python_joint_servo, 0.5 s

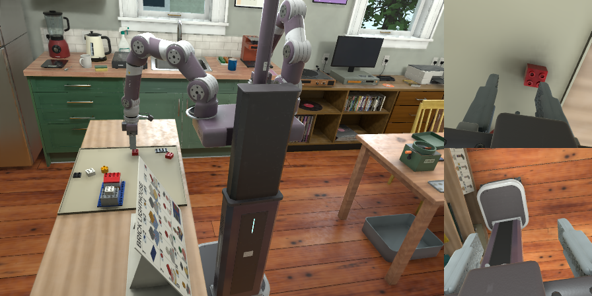R joints -4 -8 27 127 0 34 4, 304 -172 303, 0 0 -100, 0 -100 0, 94. L joints 52 41 33 94 -2 11 37, 278 470 81, 0 1 -100, 100 -6 0, 47. Torso joints 873. Base. Camera -1124 496 866, 82 -28 -50, -28 -96 8
right.servo_j([-0.066, -0.133, 0.467, 2.216, -0.001, 0.592, 0.067])
right.gripper.move(0.094)
left.servo_j([0.907, 0.721, 0.580, 1.647, -0.041, 0.189, 0.646])
left.gripper.move(0.047)
torso.move(0.873)
base.move(0.000, 0.000, 0.000)

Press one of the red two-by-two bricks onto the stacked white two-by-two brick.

right.servo_j([-0.065, -0.131, 0.467, 2.215, 0.001, 0.592, 0.065])
left.servo_j([0.836, 0.816, 0.574, 1.561, -0.002, 0.180, 0.677])
